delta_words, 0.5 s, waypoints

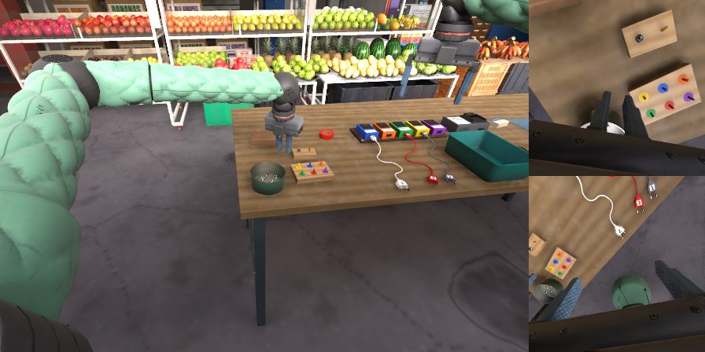R 402 215 630, 0 100 0, 88 0 -47, 110. L 65 437 754, 6 99 12, 88 0 -47, 20. Camera 1338, 0 59 81, 100 0 0

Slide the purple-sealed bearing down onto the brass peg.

R right 0 tipaway 0 L left 74 down 11 near 96 tipnear 7 tipleft 4
